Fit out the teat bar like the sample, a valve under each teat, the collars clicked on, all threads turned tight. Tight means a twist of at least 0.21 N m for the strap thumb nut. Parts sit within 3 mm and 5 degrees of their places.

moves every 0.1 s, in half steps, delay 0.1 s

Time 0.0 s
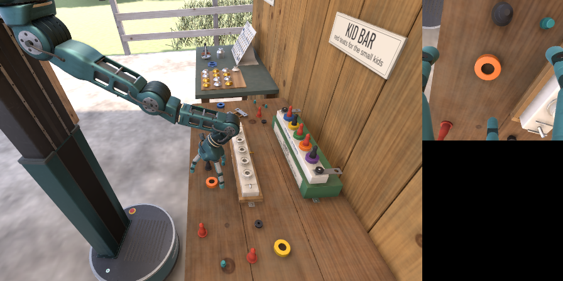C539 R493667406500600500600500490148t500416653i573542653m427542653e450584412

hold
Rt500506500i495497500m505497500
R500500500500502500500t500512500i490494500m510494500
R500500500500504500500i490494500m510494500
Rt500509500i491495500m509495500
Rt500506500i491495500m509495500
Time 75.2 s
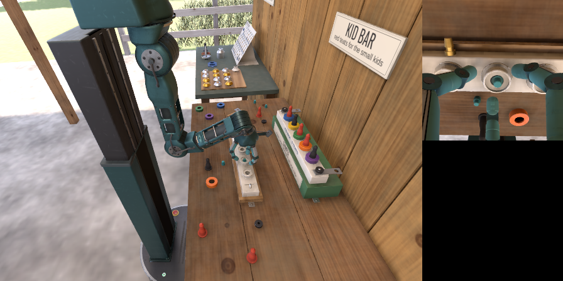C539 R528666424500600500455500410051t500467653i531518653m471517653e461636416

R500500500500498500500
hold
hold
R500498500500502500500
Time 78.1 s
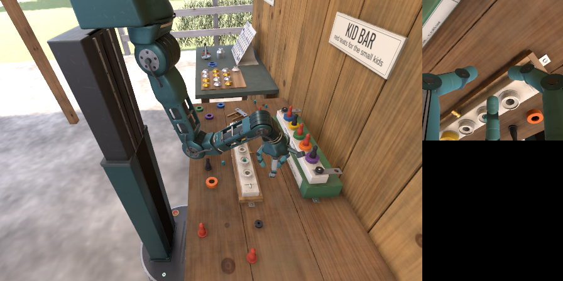C539 R550658398500600500406500466048t500468652i528516653m471516653e479633409

B500500468
R499500498 B500500456
B500500446
R499500498 B500500437
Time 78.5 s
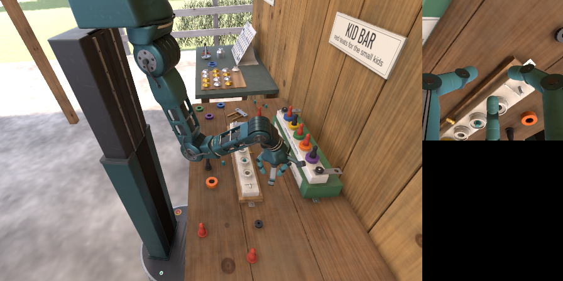C539 R547658384500600500403500478048t500468652i528516653m471516653e478633404

R499500498 B500500430
B500500427
B500500426
B500500427
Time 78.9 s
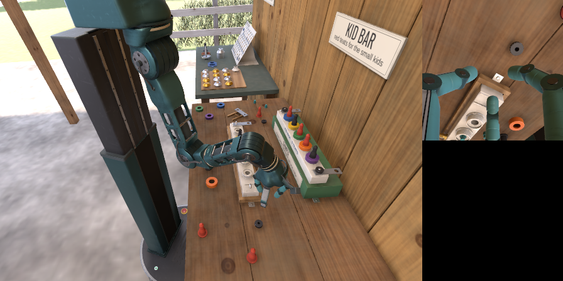C539 R537658361500600500400500500048t500468652i528516653m471516653e474633396

B500500430
B500500435
B500500443
B500500453
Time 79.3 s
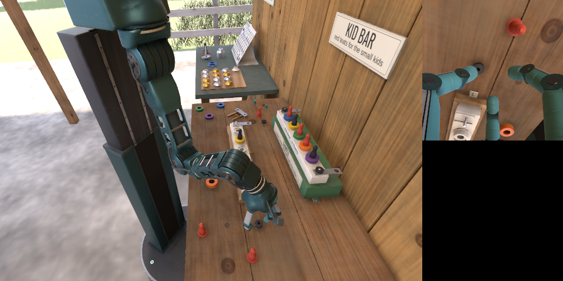C539 R524658343500600500402500519048t500468652i528516653m471516653e469633389

B500500464
B500500476
R501500502 B500500489
R504500503 B493500498
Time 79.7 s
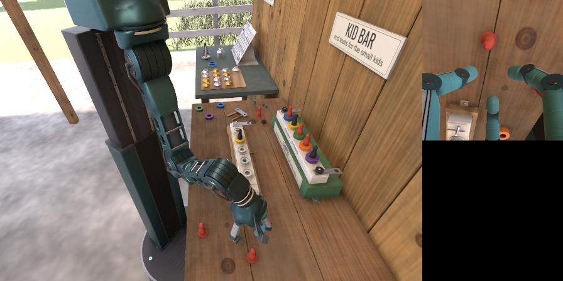C539 R518658336500600500404500527048t500468652i528516653m471516653e467633387

B478500501
R497498504 B464500501
B458500501
B462500501
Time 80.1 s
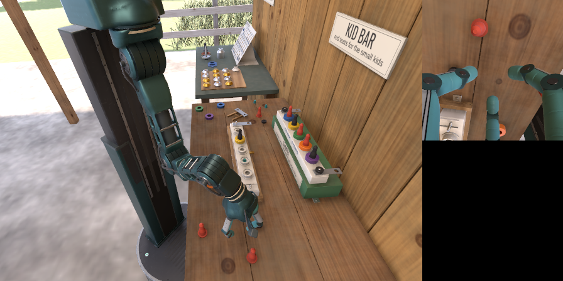C539 R508658345500600500404500527048t500468652i528516653m471516653e457633395

B474500500
hold
hold
hold
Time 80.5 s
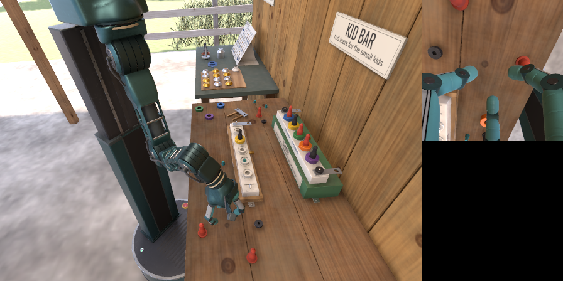C539 R502657349500600500404500527048t500468652i528516653m471516653e451634400

hold
hold
hold
hold
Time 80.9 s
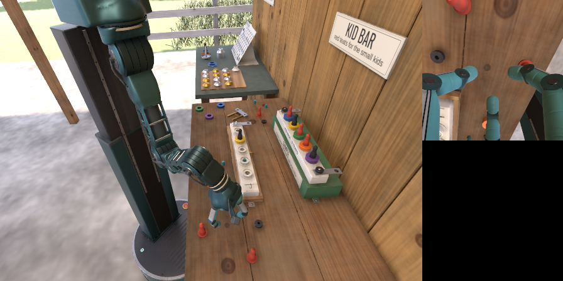C539 R502657349500600500404500527048t500468652i528516653m471516653e452633399

hold
R512502488
R521500479500498500500
R534498461500494500500
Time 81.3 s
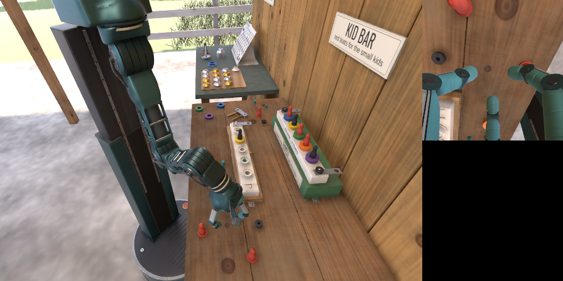C539 R505658347500600500404500527048t500468652i528516653m471516653e453633397

R550498444500492500500
R564500431500490500500
R566504427499490498500
R555510439499492498500
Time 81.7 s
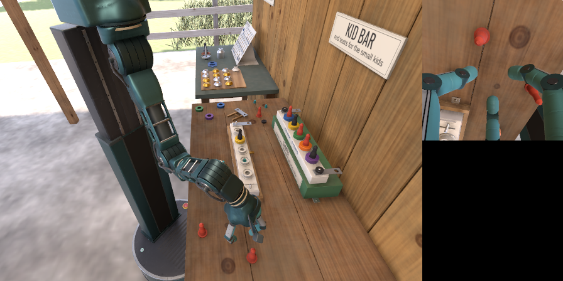C539 R518658333500600500402499520048t500468652i528516653m471516653e464626384

R538518459
R519522480499498498500
R505524493
R501516497
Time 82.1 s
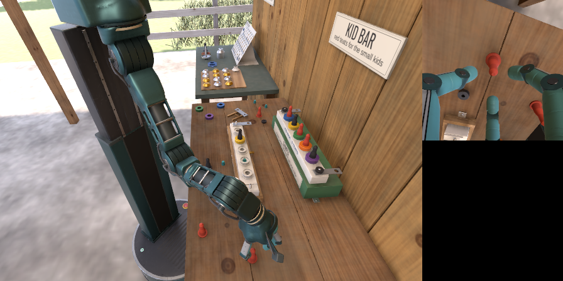C539 R523662327500600500401500517048t500468652i528516653m471516653e467623380

hold
hold
hold
R496524502t500502500i497498500m503499500
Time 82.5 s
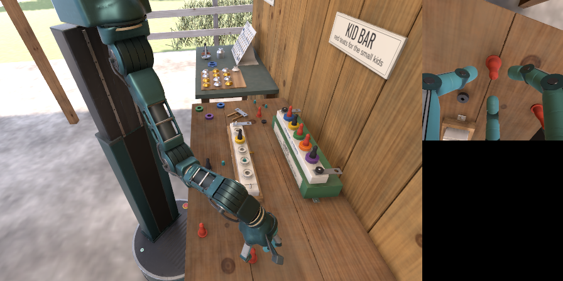C539 R523663327500600500402500517048t500468652i528516653m471516653e467623380

R495548503t500505500i495497500m504497500
R496558502
R498556501t500505500i495497500m504497500
R498544501t500505500i495497500m504497500
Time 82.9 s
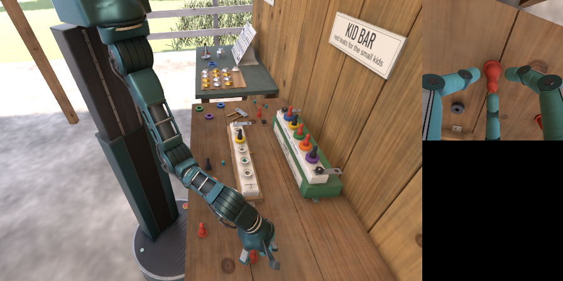C539 R522675327500600500402500517038t500473652i523513653m476514653e465624382

R500528500t500505500i495497500m504497500
R501514502500498500500t500505500i495497500m504497500
R501504502500496500500t500505500i495497500m505497500
R500500500t500505500i495497500
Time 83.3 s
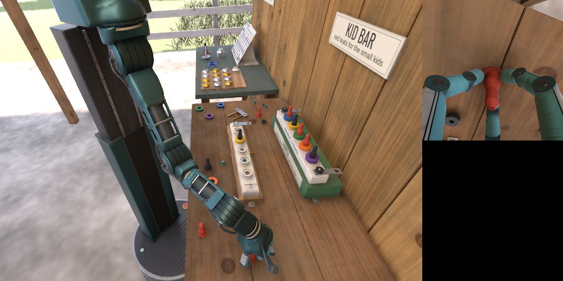C539 R522679327500600500401500516026t500479652i518510653m480511653e465625382

R499500498500502500500t500505500i495497500m505497500
Rt500505500i495497499m505497500
R500500500498498501500t500499500i499500499m505497500
R500500500498498501500t500502499i495497498m503498499
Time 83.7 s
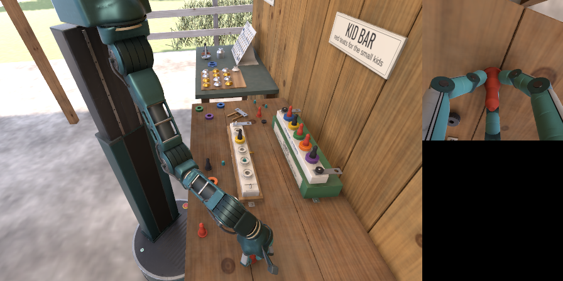C539 R522679327500600500401500516019t500482653i515509654m484509653e465625382

R501498502500502500500t500506497i491495495m506496496
R500484500t500508496i490494495m507496495
R501464502t500507497
R502436508
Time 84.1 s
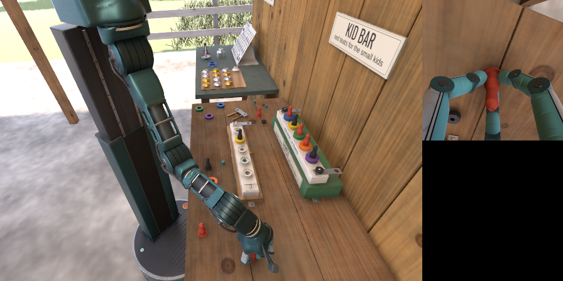C539 R522675327500600500401500517017t500483652i514508653m485509652e465625382

R501416520500498500500
R502416546500492500500i491494496m507496497
R504432572501488502500t500507497i490494495m508495496
R506462593501486502500t500508496i489493494m510494495
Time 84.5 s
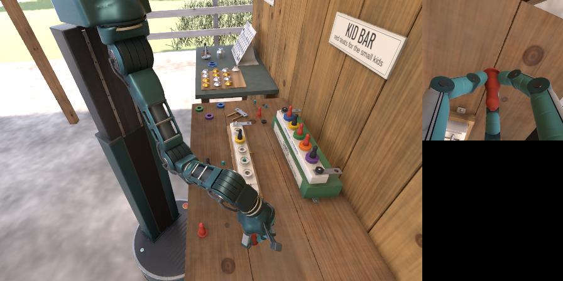C539 R523658337500600499401500512017t500483652i513508653m485509652e466626385

R508486606503484501500i489493494
R507498613503484501500i489493494
R506500611502484499500t500508497i489493494
R507500608500482500500i489493494
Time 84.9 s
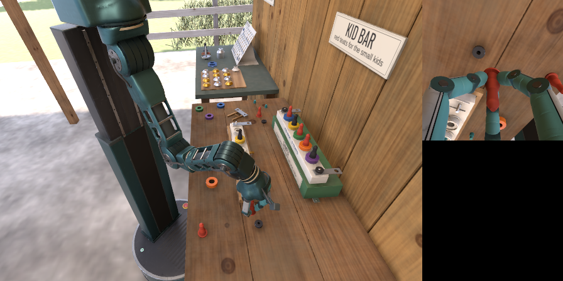C539 R524656361500600500400500500016t500483652i513508652m485509652e462631397

R507500608501482502500
R508502610503484501500t500507497i491494495m508495496
R508502610502484499500t500506498i492495496m507495497
R507500608502482499500t500505498i493495497m507496497
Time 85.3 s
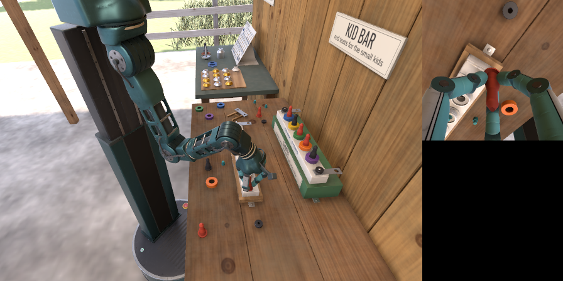C539 R526656385500600499401500487016t500483652i513508652m485509652e458634407

R505500609502482499500
R507500608502484499500t500506497i492495496m507495496
R506500606501484502500
R506500598501486502500
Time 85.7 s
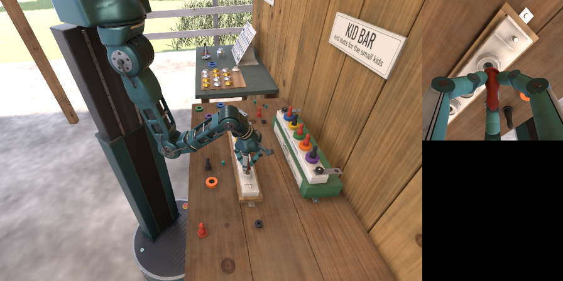C539 R527656409500600499403500474016t500483652i513508653m485509652e456634414

R505500582502488499500
R504500554502492499500
R503502528502494499500
R501510511
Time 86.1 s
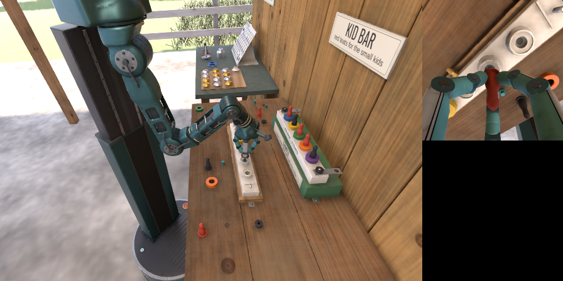C539 R528656422500600500406500467016t500483652i513508653m485509652e456635416

R498516501
R499512498
Ri493495496m506495497
hold
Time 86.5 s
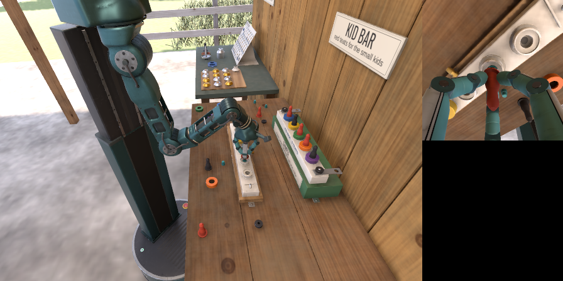C539 R528659422500600500406500467016t500483652i513508653m485509652e454635416

hold
R500510500
R500520500
R500522500
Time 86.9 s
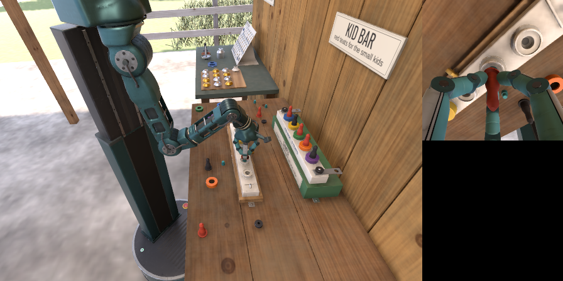C539 R528661422500600500406500467016t500483652i513508653m485509652e453635416

R500516500
R500512500i493495496m506495497
R500510500i493495496m506495497
R500506500i493495496m506495497
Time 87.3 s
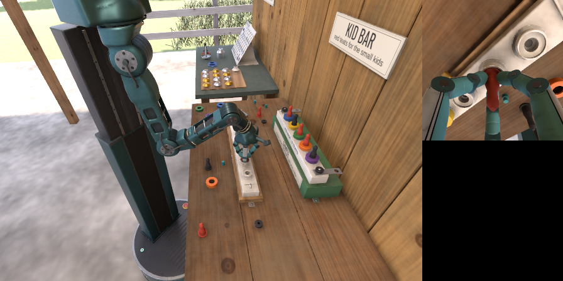C539 R528664422500600500406500467016t500483652i513508653m485509652e452635416

R500502500i493495496m506495497
Ri493495496m506495497
Ri493495496m506495497
Rt500504498i495496497m505496497
Rt500501499i498499499m502499499
R500500500500498500500t500499500i501500500m499500500
Rt500499500i501501500m499501500
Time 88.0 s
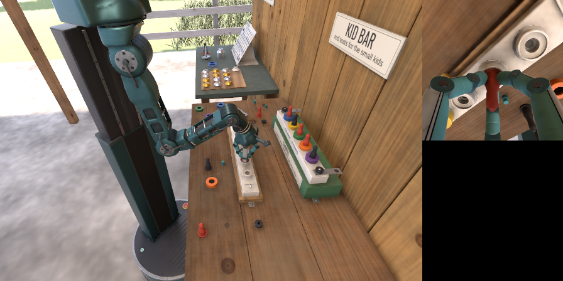C539 R528664422500600500406500466018t500482652i514508653m484509652e452635416

R500500500500502500500t500498500i502501500m498501500
R500500500500500500500t500498500i502501500m498501500
Rt500494500i506504500m495503500
Rt500489500i511506500m491505500
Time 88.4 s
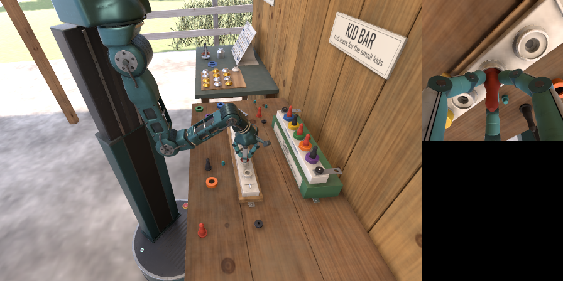C539 R528664422500600500406500466024t500479652i517510653m482511652e452635416

R499498498500502500500t500485500i515508500m487508500
R499486498t500482500i516509500m484509500
R500470500t500486500i514508500m487508500
R500444500i509505500
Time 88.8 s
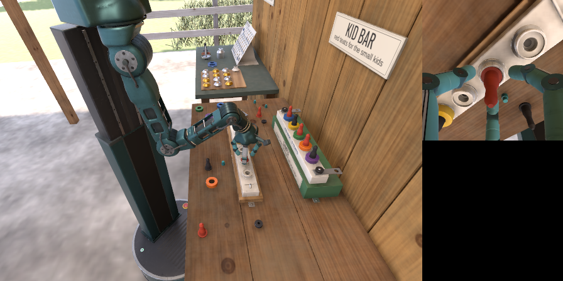C539 R528661422501600500406501467061t500460652i533519653m466519652e453635416

R500426500
R500432500
R500450500
R500472500
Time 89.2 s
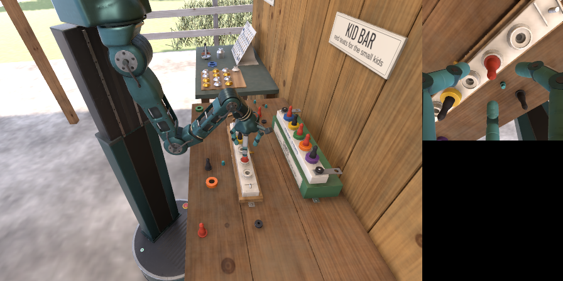C539 R528647422501600500406501467070t500457652i537522653m463522652e461633416

R497490499
R488498495501496502500
R473500486501490502500
R451500477500482500500
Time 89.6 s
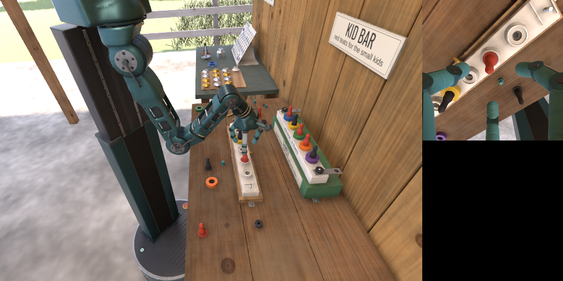C539 R525645421500600500407500463070t500457652i537522653m462522652e461633416

R433502468500474500500
R421504461500468500500
R415508459498466501500
R415524459498468501500
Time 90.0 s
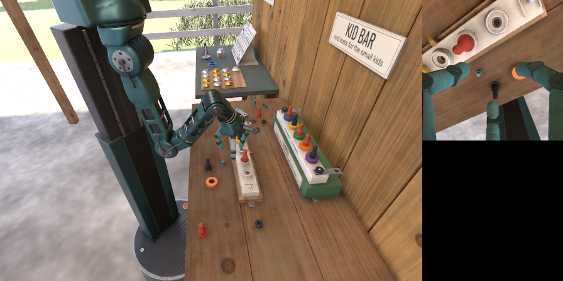C539 R508646413501600500418500443070t500457652i537522653m462522652e448636414

R419542462501470502500
R431560469501474502500
R448574477498478501500
R466576486498486501500
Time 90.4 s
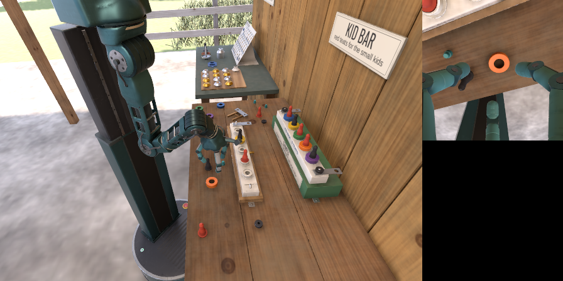C539 R493659406500600500431501428070t500457652i537522653m462522652e432636421

R482570491498494501500
R493552495
R499532498500498500500
R502514499
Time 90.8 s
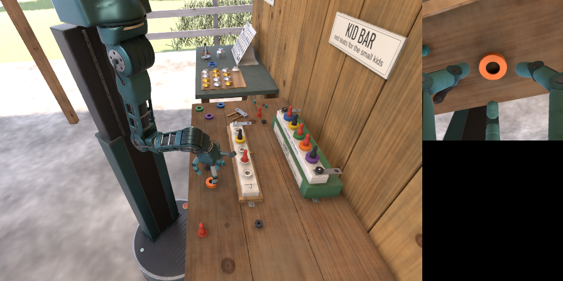C539 R491670404500600500433500426070t500457652i537522653m462522652e426635425

R500504500
hold
hold
hold
hold
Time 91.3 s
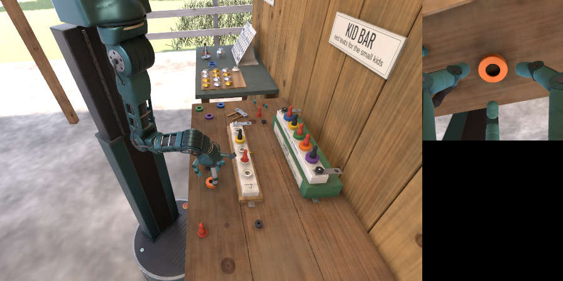C539 R491671404500600500433500426070t500457652i537522653m462522652e426635425

Re498488501
R500502500e495478503
Re493470504
Re493466504
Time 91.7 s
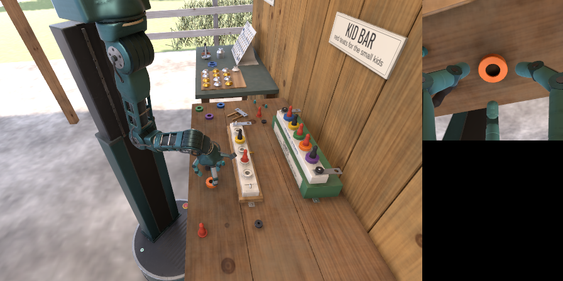C539 R491671404500600500433500426070t500457652i537522653m462522652e425631425

Re493462504
Re493460504
Re495460503
Re495460503
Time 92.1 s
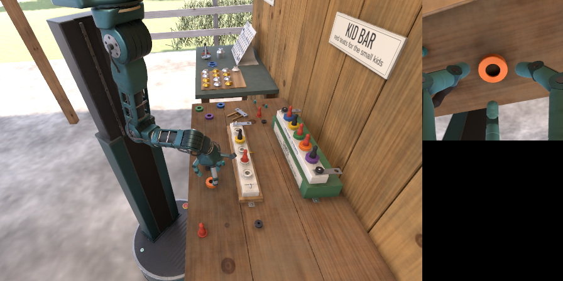C539 R491671404500600500433500426070t500457652i537522653m462522652e424622426

R500500500e496460502
Re498464501
Re498470501
R500498500e498478501
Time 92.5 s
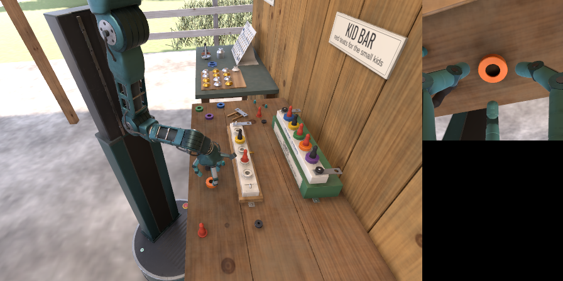C539 R491671404500600500433500426070t500457652i537522653m462522652e423614427

Re500484500
hold
hold
R500502500i499500500
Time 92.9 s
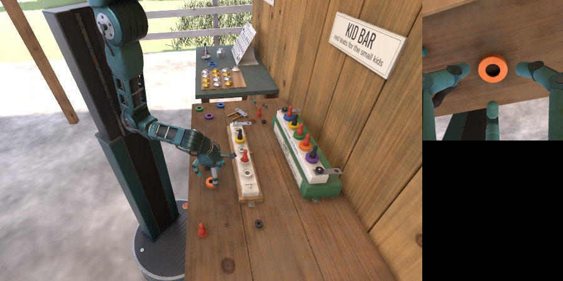C539 R491671404500600500433500426070t500457652i537522653m462522652e423612427

R502520499t500505500i495497500m504498500
R504538498
R504544498i495497500m504498500
R502538499t500505500i495497500m504498500
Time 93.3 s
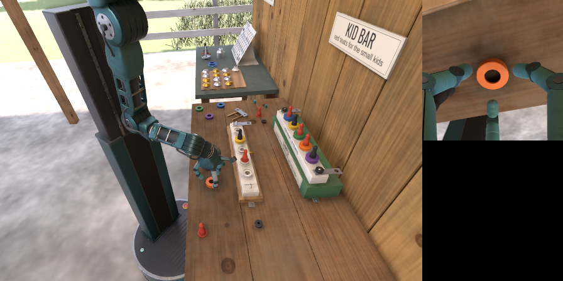C539 R491678404500600500433500426061t500461652i533519653m466520652e424613426

R500522500500498500500i495497500m504498500
Rt500505500i495497500m504498500
Rt500504500i495497500m504498500
R500500500500502500500t500504500i495497500m504498500
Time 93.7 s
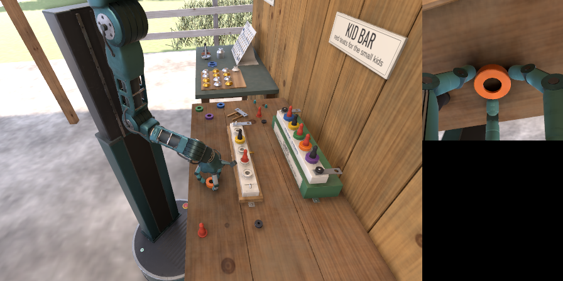C539 R491681404500600500434500425050t500467652i528516653m470517652e425613426

R500500500500500500500t500504500i495497500m504498500
Rt500499500i499499499m501500500
Rt500515494i480488490m519489492
R500498500500502500500t500531485i463479474m537479477
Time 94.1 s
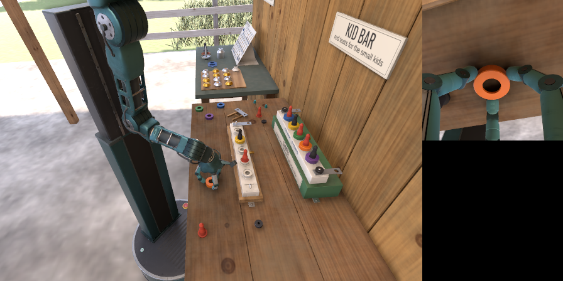C539 R491681404500600500434500425045t500468652i525514652m472516652e425613426

R500484500t500541475i453473459m547473461
R501464502t500540476i455474461m546473462
R506436504i456474462m546473463
R515416508t500539477
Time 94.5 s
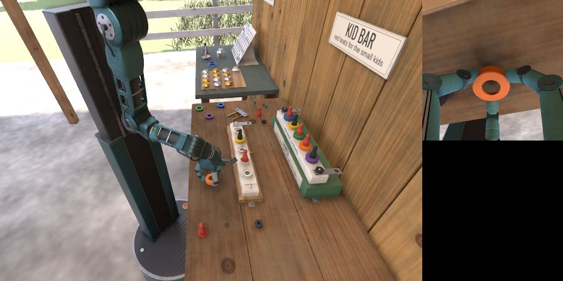C539 R492673404500600500433500426041t500470651i523513651m473516651e424613426

R536410518
R553414525
R567420532500502500500
R576430536
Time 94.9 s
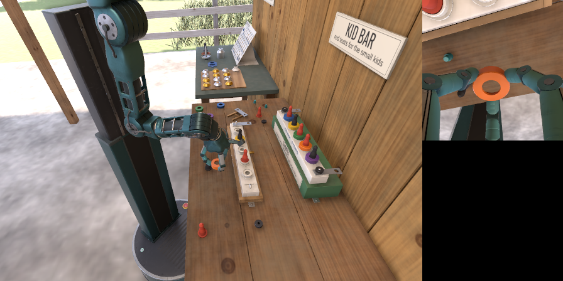C539 R502654410500600500433500426041t500470651i523513651m473516651e431614420

R585446541
R588464543501502502500
R582480540
R571494534502502499500
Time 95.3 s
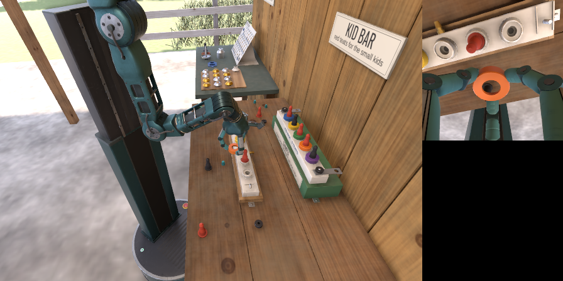C539 R521645419499600499432499427041t500470651i523513651m473516651e450614415

R547500523
R523502511
R508510503
R500516500
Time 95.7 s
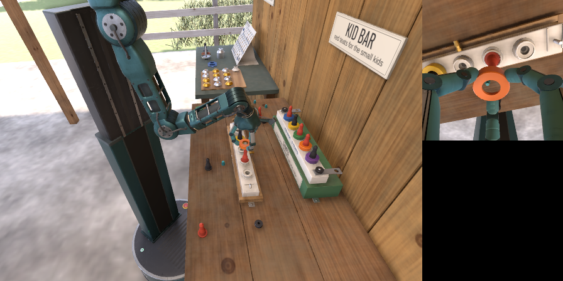C539 R528646422499600500431500427041t500470651i523513651m473516651e455613415

hold
R500504500
hold
hold
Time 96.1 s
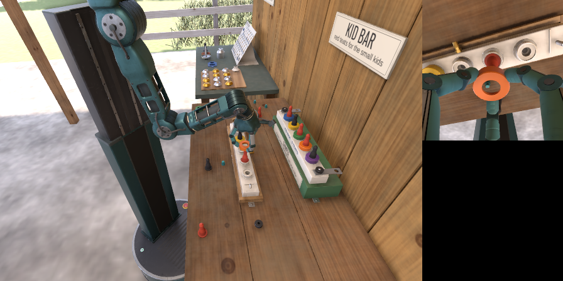C539 R528648422500600500432500427041t500470651i523513651m473516651e454613415

R501500497
R502506495
R503520496
R502538499i456475464m546473463
R500550500
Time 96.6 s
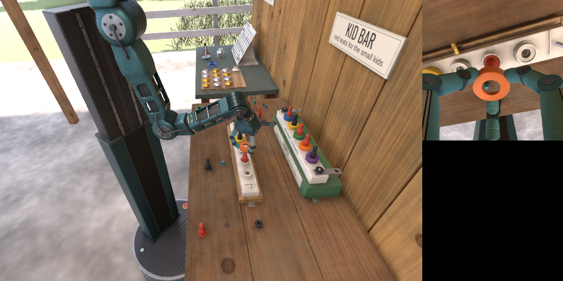C539 R528651422500600500432500427041t500470651i523513651m473516651e453613415

R500554500
R500552500
R500544500
R500534500
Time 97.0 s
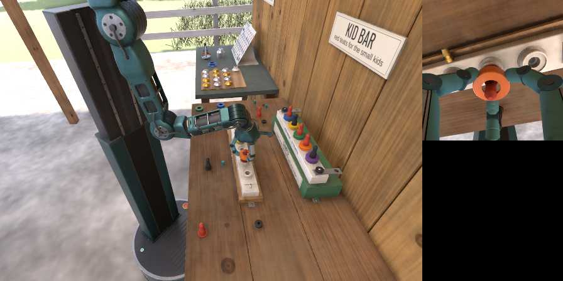C539 R528662422499600500432500427041t500470651i523513651m473516651e451614415

R498528501m545472463
R498526501m545472463
R500524500m545472463
R500522500m545472463
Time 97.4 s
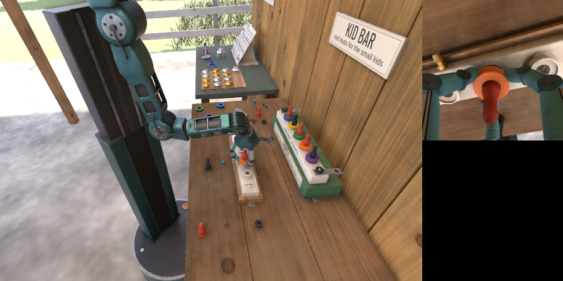C539 R528668422500600500432500427041t500471651i523513651m473516651e451614415

R499526498m545472463
R500528500i456474462m546474464
hold
R500518500
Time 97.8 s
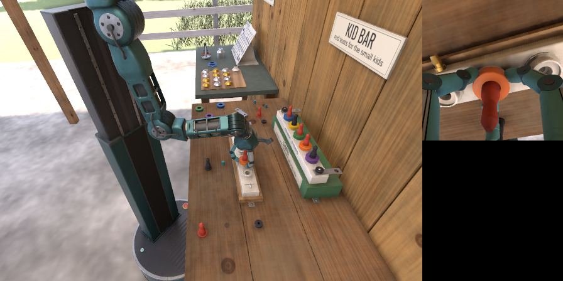C539 R528669422501600500432501427041t500471651i523513650m473516650e451614415

R500506500
R500498500
R500492500
R500490500
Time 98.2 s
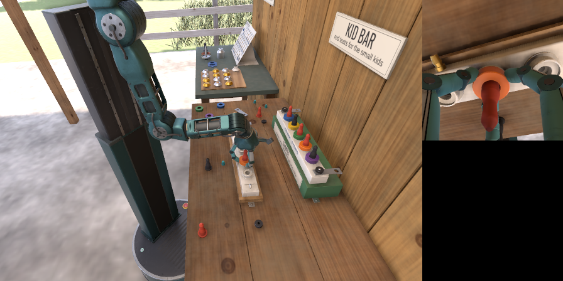C539 R528669422499600500432500427041t500470651i523513651m473516651e451614415

hold
hold
hold
R502494499
